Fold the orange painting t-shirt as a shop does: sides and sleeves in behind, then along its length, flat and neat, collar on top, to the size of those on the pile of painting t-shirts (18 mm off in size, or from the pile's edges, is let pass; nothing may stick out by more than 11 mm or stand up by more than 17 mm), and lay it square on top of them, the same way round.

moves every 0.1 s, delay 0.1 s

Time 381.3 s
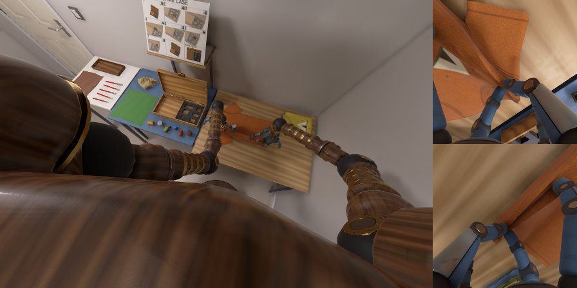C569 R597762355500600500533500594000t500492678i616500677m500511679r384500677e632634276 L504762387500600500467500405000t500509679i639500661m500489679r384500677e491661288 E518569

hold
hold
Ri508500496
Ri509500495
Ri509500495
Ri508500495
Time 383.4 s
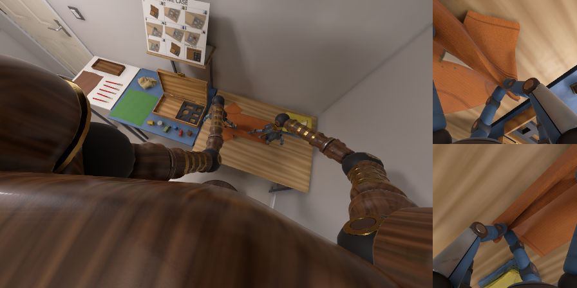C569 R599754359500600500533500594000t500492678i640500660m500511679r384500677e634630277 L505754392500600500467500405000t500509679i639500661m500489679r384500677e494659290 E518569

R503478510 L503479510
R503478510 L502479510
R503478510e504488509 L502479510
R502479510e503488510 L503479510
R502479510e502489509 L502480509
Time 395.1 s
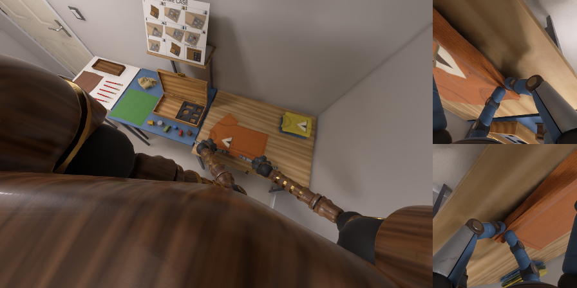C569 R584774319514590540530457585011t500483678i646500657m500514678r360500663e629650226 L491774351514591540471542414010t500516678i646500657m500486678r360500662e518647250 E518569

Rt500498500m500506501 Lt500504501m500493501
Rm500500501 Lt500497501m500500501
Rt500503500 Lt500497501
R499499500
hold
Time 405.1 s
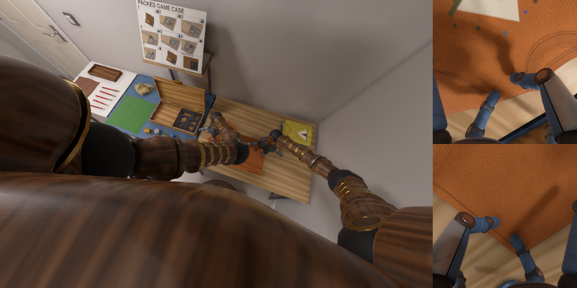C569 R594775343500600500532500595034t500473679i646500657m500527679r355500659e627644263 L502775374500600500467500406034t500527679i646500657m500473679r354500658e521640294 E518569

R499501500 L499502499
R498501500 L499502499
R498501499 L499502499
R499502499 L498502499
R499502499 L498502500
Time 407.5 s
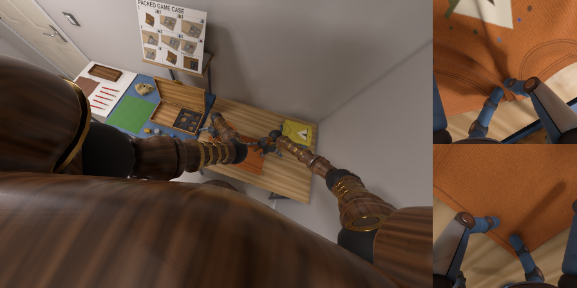C569 R595777343500600500532500595033t500474678i646500657m500526678r355500659e626645265 L502777375500600500467500406007t500510679i646500657m500484679r354500658e520641296 E518569

Lm500505499
Lm500505500
Rm499503501 Lm500503500
Lm500501500
Rt500508501m500495500
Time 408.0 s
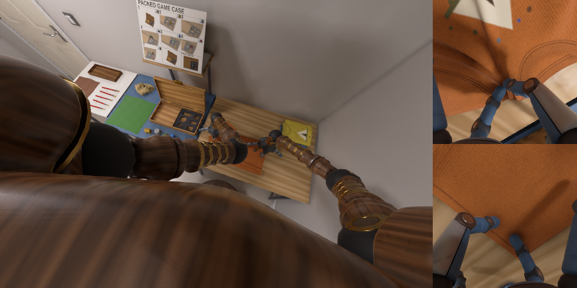C569 R595777343500600500532500595033t500474679i646500657m500526679r355500659e626645265 L502777375500600500467500406000t500509679i646500657m500490679r354500658e520641296 E518569

Rt500507501
Rt500507501
Rt500507500m500495500
Rt500507500m500495500
Rt500506500m500495500
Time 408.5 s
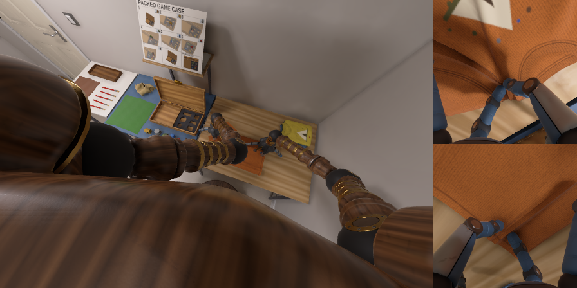C569 R595776343500600500532500595015t500485679i646500657m500520679r355500659e626645265 L502777375500600500467500406000t500509679i646500657m500490679r354500658e520641296 E518569

Rm500495500
Rt500501500m500495499
Rm500495499
Rm500495499
Rm500495499
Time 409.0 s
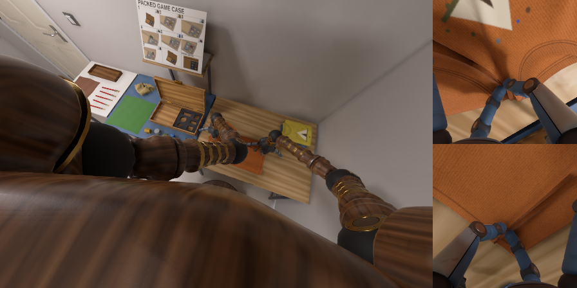C569 R594777343500600500532500595003t500491678i646500657m500513678r355500659e626645265 L502777375500600500467500406000t500509679i646500657m500490679r354500658e520641296 E518569

Rm500497500
Rm500498501
hold
R500499498 L499498499499500500500
R500495497499501500500 L498494498
R499492496 L498491497499500500500
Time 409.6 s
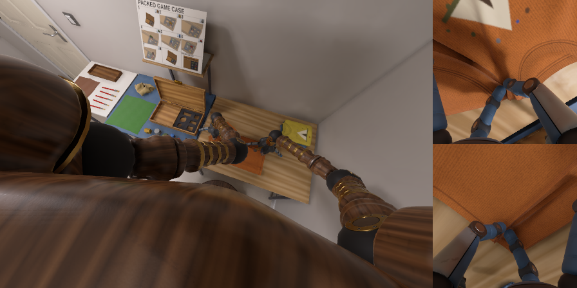C569 R595776343500600500533500595001t500490679i646500657m501510680r355500659e626645264 L502776375500600499467499406000t500509679i646500657m500490679r354500658e520640296 E518569

R498489496498500501500 L498489496498500500500
R498488495 L498489495
R497487495498500500500 L497488495498500501500
R497487494498500500500 L497488495
R498489495498500501500 L498489495498500501500
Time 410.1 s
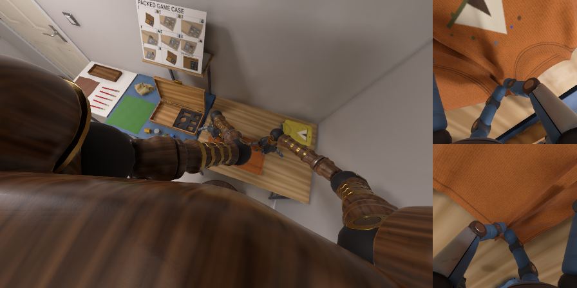C569 R594770340499600497533503594001t500490679i646500657m501510680r355500659e629644262 L501770372499600496467496406000t500510679i646500657m500490679r354500658e523638294 E518569

R499494497
hold
hold
hold
L499499499
L499499499
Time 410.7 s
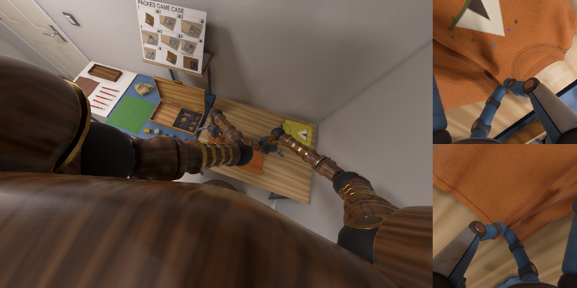C569 R594768339498600495533505594001t500490679i646500657m501510680r355500659e630643261 L501768371498600495467495406000t500510679i646500657m500490679r354500658e524637293 E518569

R499499499
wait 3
Lt500502500m500498501r498500498
Lt500507501i497500502m500495501r500500499
Lt500507500i489500509r511500509
Lt500507500i489500509m500495501r511500509
Lt500508500i489500508m500495501r511500508
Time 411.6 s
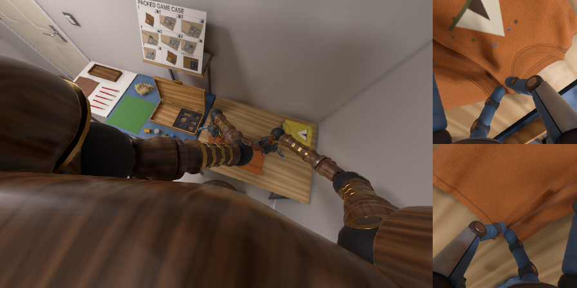C569 R594768339498600495533505594001t500490679i646500657m501510680r355500659e630643261 L501768371498600495467495406009t500515680i643500660m500486679r356500659e524637293 E518569

Lt500508500i488500508m500495501r512500508
Lt500508499i488500507m500495500r512500507
Lt500508499i488500507m500495500r512500507
Lt500505500i488500506m500495500r512500506
Li487500506m500495500r512500506
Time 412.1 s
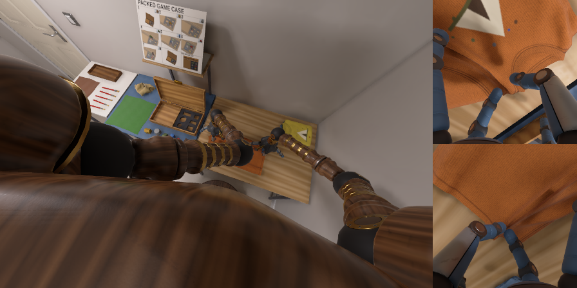C569 R594768339498600495533505594001t500490679i646500657m501510680r355500659e630643261 L501768371498600495467495406028t500527679i624500672m500479680r375500672e524637293 E518569

Li487500505m500495500r513500506
Li487500505m500495500r513500505
Li487500504m500495500r513500505
Li487500504m500496499r513500504
Li487500503r513500504
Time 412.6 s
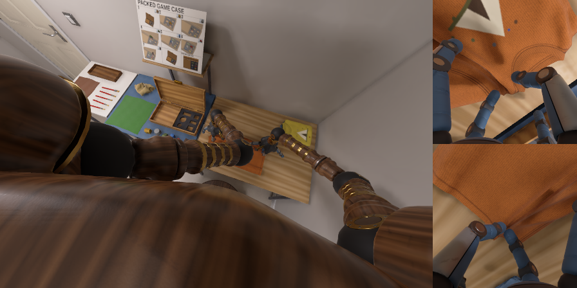C569 R594768339498600495533505594001t500490679i646500657m501510680r355500659e630643261 L501768371498600495467495406038t500530679i605500681m500472680r394500681e524637293 E518569

Li487500503r513500503
L499499498i487500502r513500503
Li487500502r513500502
Li487500501r513500502
Li487500501r514500501
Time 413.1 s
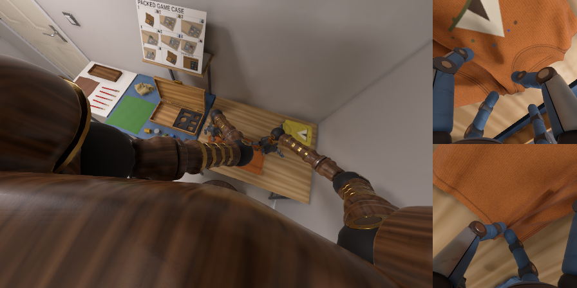C569 R594768339498600495533505594001t500490679i646500657m501510680r355500659e630643261 L501768371498600495467495406040t500530679i585500685m500470679r414500686e525637292 E518569

Li487500501r514500501
Li487500500r513500500
Li487500500r513500500
Li487500499r513500499
Li487500499r513500499
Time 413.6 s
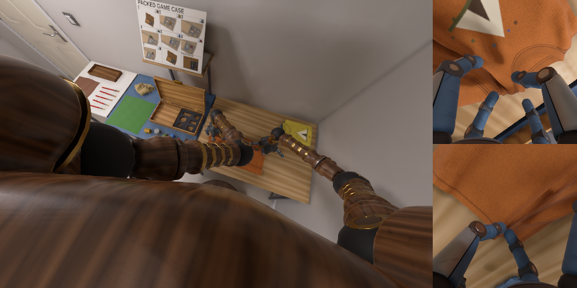C569 R594768339498600495533505594001t500490679i646500657m501510680r355500659e630643261 L501768371498600495467495406040t500530679i565500686m500470679r434500687e525637292 E518569

Li487500498r513500498
Li487500498r513500498
Li487500497r513500497
Li487500497r513500497
Li488500496r513500497
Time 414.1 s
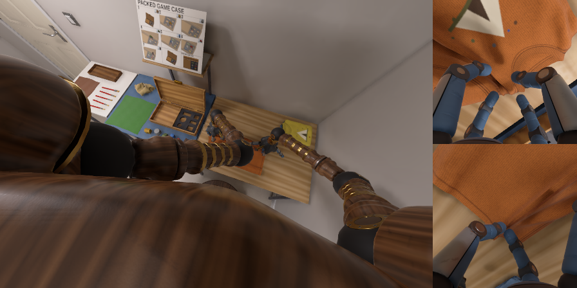C569 R594768339498600495533505594001t500490679i646500657m501510680r355500659e630643261 L501768371498600495467495406040t500529679i545500683m500470679r454500684e525637292 E518569

Li488500496r512500496
L499500500i488500496r512500496
Li488500495r512500495
R499500500 L499499501i488500495r512500495
R499501500501500500500 L499499501501500500500i489500494r512500494
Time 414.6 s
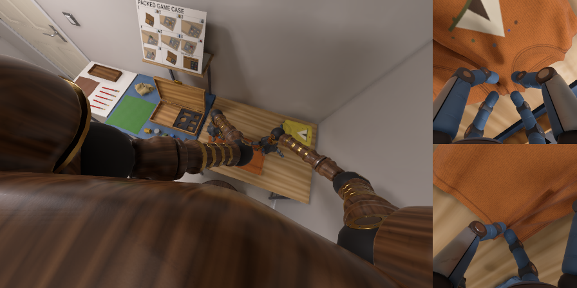C569 R594768339498600495533505594001t500490679i646500657m501510680r355500659e630643261 L501768371498600495467494406040t500530679i527500677m500470679r473500678e524637292 E518569

R499501500 L499499501i489500494r511500494
R500501501 L499499500501500499500i489500494r511500494
R499501501 L499499501i490500493r511500493
R499501501501500499500 L500499501i490500493r510500493
R499502501 L500500502i490500493r510500493
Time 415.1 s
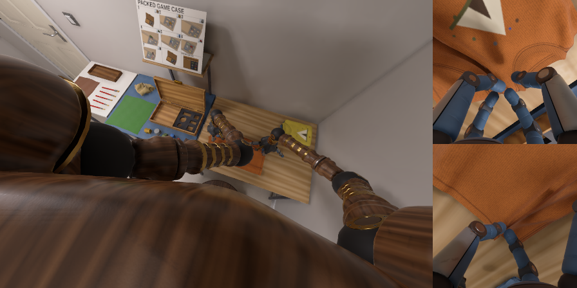C569 R594769340498600496533504594001t500490679i646500657m501510679r355500659e629643261 L501768372499600496467496406040t500530679i510500668m500470679r490500669e524637292 E518569

R499502500 L500500502501500500500i490500492r510500492
R500502500 L499499501
R500502501501500500500 L499499501501500499500i490500492
R499502501 L499499502r510500492
R499502500501500499500 L499499502
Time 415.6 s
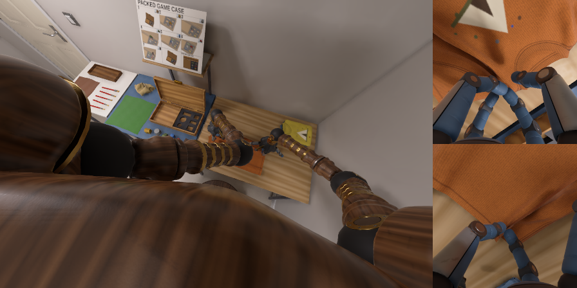C569 R594771341499600497533503594001t500490679i646500657m501510679r355500659e629644262 L501768373499600497467497406040t500529679i507500665m500470679r493500667e524637293 E518569

R499502501 L500499501501500500500
R499502501 L500499501
R499501501501500500500 L499499501
R499501501 L499499502501500499500
R499502500501500499500
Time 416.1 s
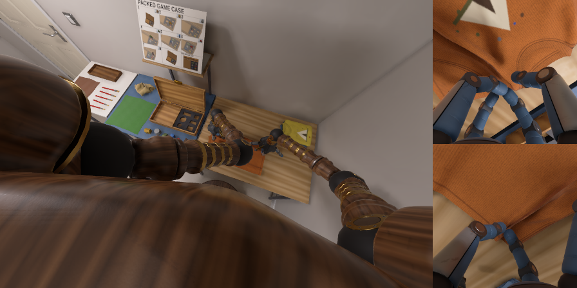C569 R594773342499600499533502594001t500490679i646500657m501510679r355500659e628644262 L502768374499600498467498406040t500529679i507500665m500470679r493500666e524637293 E518569

R499502500 L499500501
R499501500 L499500501501500500500
R500501500
R499501500 L499499500
R499500500501500500500
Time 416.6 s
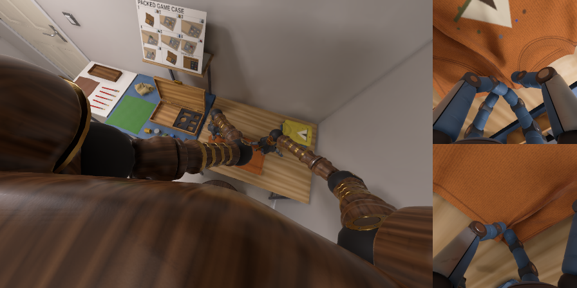C569 R595774342500600499533501594001t500490679i646500657m501510679r355500659e627645262 L502768375500600500467500406040t500529679i507500665m500470679r493500666e524638293 E518569

L500499500
R499499500
hold
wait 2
Li492500495r489500507
Li490500492r491500505
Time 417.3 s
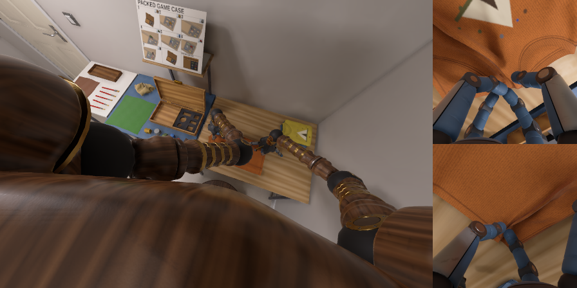C569 R594774343500600500533500594000t500490679i646500657m501510679r355500659e627645262 L502768376500600500467500406040t500529679i507500665m500470679r493500666e524637293 E518569

Lr489500506
Li491500492r489500506
Li492500491r489500506
Li492500491r488500505
Li492500491r488500505
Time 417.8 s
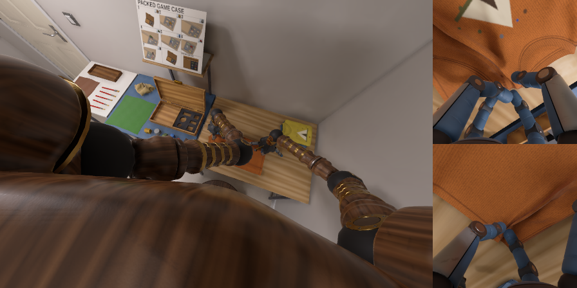C569 R594774343500600500533500594000t500490679i646500657m501510679r355500659e627645262 L502768376500600500467500406040t500529679i494500654m500470679r476500676e524637293 E518569

Li493500491r488500504
Li493500491r488500504
Li493500490r487500503
Li494500490r487500503
Li494500490r487500503
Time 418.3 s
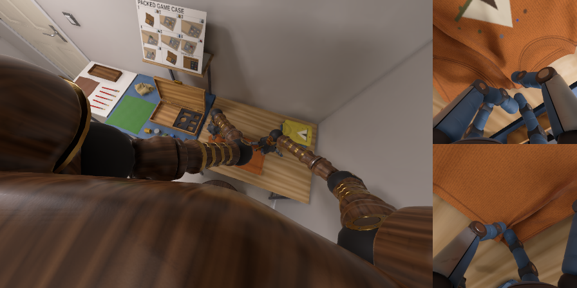C569 R595774343500600500533500594000t500490679i646500657m501510679r355500659e627645262 L502768376500600500467500406040t500529679i483500640m500470679r458500683e524637293 E518569

Rt500498500m499502499 Li495500490r487500502
Rt500491500m499508500 Li495500490r487500502
Rt500486500m500514500 Li495500490r487500501
Rt500489500 Li497500491r487500501
Li499500493r487500500
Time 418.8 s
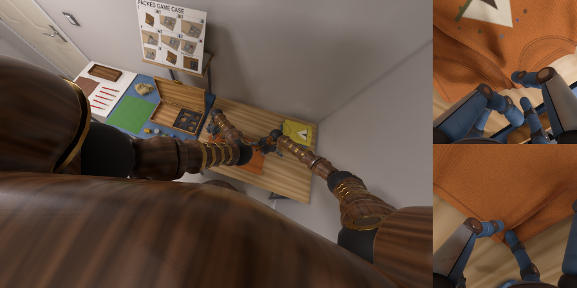C569 R595774343500600500533500594015t500482679i646500657m500516679r355500659e627645262 L502768376500600500467500406040t500530679i475500624m500470679r438500686e524637293 E518569

Li500500495r487500500
Li500500496r487500499
Li500500496r487500499
Lr487500498
Lr487500498
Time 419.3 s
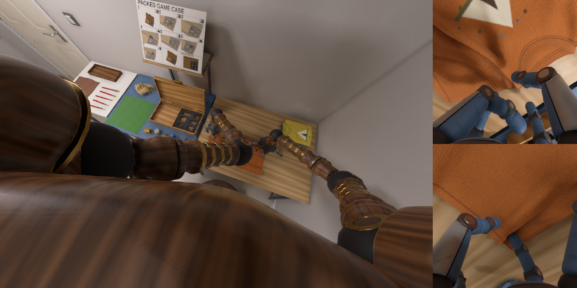C569 R595774343500600500533500594028t500476679i646500657m500524679r355500659e627645262 L502768376500600500467500406040t500530679i474500616m500470679r419500686e524637293 E518569

Li500500499r487500497
Lr487500497
Lr487500496
Lr487500496
R499498499 Lr487500495
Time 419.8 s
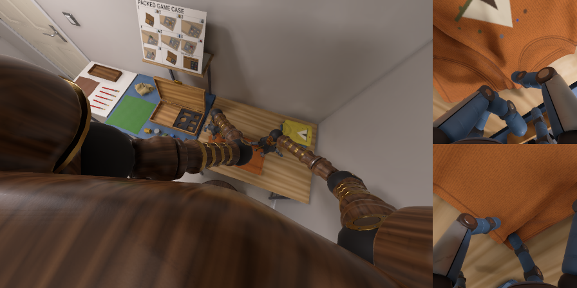C569 R595774343500600500533500594028t500476679i646500657m500524679r355500659e627645262 L502768376500600500467500406040t500530679i474500614m500470679r399500682e524637293 E518569

Lr487500495
Lr488500495
Lr489500495
Lr491500495
Lr493500495
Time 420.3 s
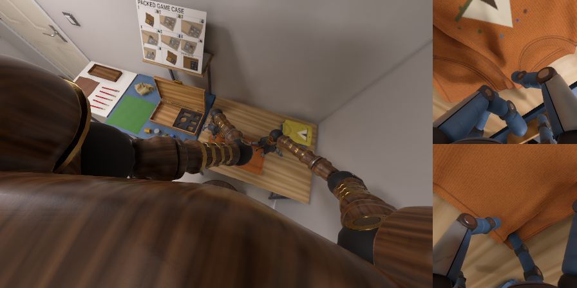C569 R595774343500600500533500594028t500476679i646500657m500524679r355500659e627645262 L502768376500600500467500406040t500530679i474500614m500470679r380500675e524637293 E518569

Lr493500495
Lr492500495
R499498499 Lr491500494
Lr492500494
Lr493500495
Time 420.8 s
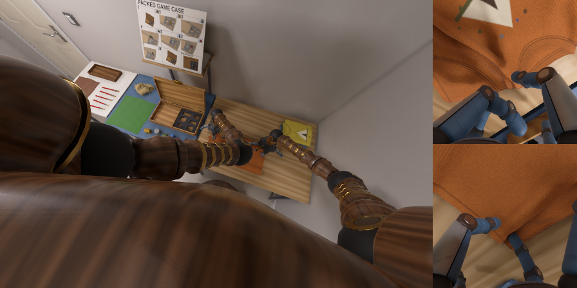C569 R595774343500600500533500594028t500476679i646500657m500524679r355500659e627645262 L502768376500600500467500406040t500530679i474500614m500470679r368500667e524637293 E518569

Lr494500495
R499499500
hold
hold
L498502500
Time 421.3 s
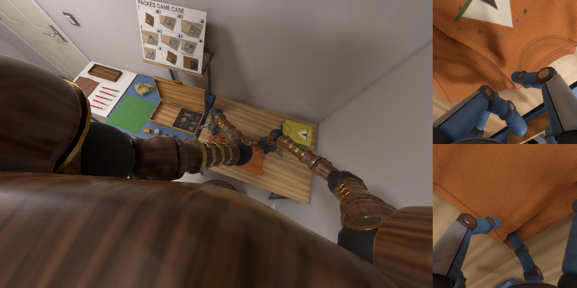C569 R595774343500600500533500594028t500476679i646500657m500524679r355500659e627645262 L502768376500600500467500406040t500530679i474500614m500470679r360500661e524637293 E518569

R499500499 L498505500
L499508499
R499500499 L500509499
R499500499 L499509499
R499501499 L499509499t500500499
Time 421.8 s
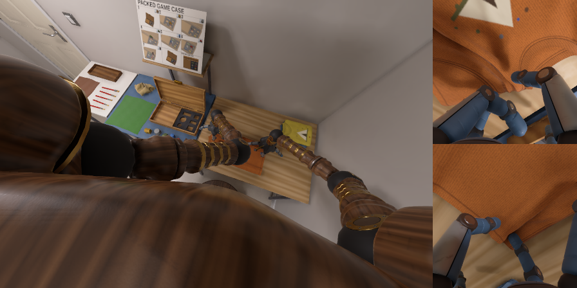C569 R595774343500600500533500594028t500476679i646500657m500524679r355500659e627645262 L502771376500600500467499406040t500529679i474500614m500470679r360500660e522639294 E518569

L499507499t500499499
L499506499
R499499500 Lt500499499
hold
L499499500
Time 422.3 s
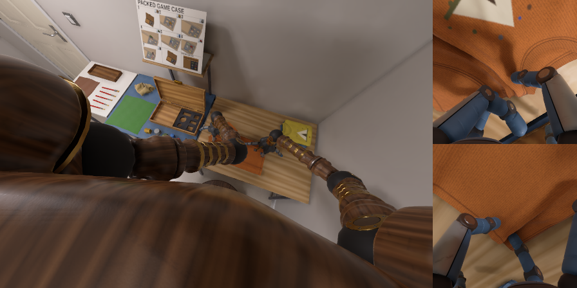C569 R595775343500600500533500594028t500476679i646500657m500524679r355500659e626645262 L502775376500600500467499406039t500528678i474500614m500470679r360500660e520641295 E518569

Lt500499500
Lt500499500
R499499499
hold
R499499498
Lt500500499
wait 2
Lt500499500
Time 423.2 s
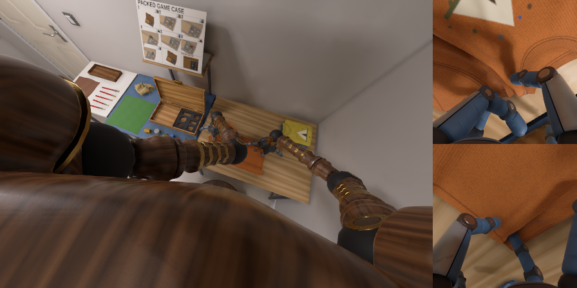C569 R595775342500600500533500594028t500476679i646500657m500524679r355500659e626645262 L502775376500600500467500406038t500527676i474500614m500470679r360500660e520641295 E518569

R499500499 L499500499
R499501499 L499501499
R499501500 L499502499
R499501500 L499502499t500501500
R499502499 L499502499
R499502499 L499502500
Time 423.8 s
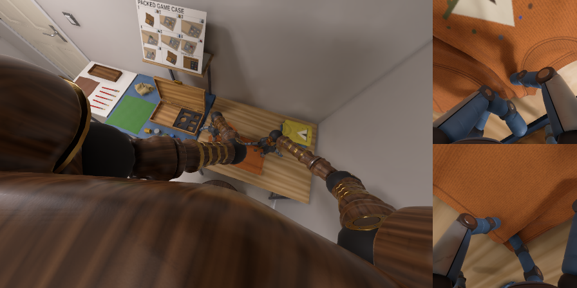C569 R595776342500600500533500594028t500476679i646500657m500524679r355500659e626646262 L502776376500600500467500406037t500526676i474500614m500470679r360500660e519641295 E518569

R499501499 L499502500
R499501499 L498502499
R499502499 L498502499
hold
hold
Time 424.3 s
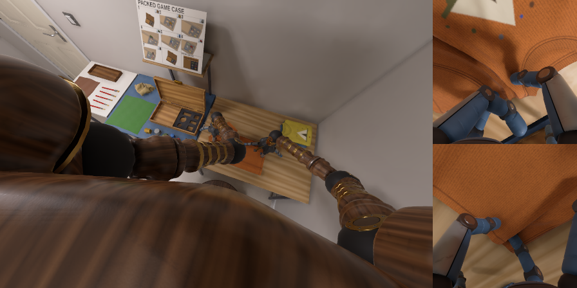C569 R595777343500600500533500594027t500476679i646500657m500523679r355500659e625646263 L502777376500600500467500406036t500527676i474500614m500471678r360500660e519642296 E518569

L498502498
R499501499m499501500
hold
Rm499502501
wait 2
Lt500495503m500505500
Rt500499501
Lt500495503m500505500
Rm500502501 L499503500t500495502m500505500
L499503500t500493500m500505500
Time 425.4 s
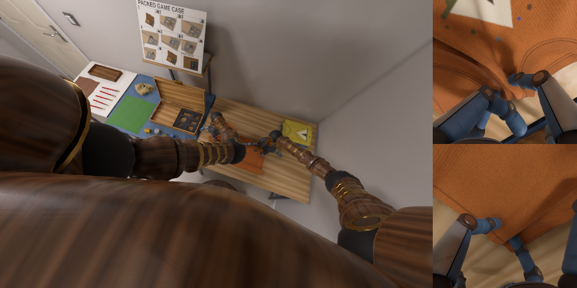C569 R595777343500600500533500594027t500477679i646500657m500524679r355500659e625646263 L502777376500600500467500406026t500521679i474500614m500475678r360500660e519642296 E518569

Lt500490498m500505500
Lt500488496m500505500
Lt500490497m500505500
Lm500505500
Lt500497498m500505499
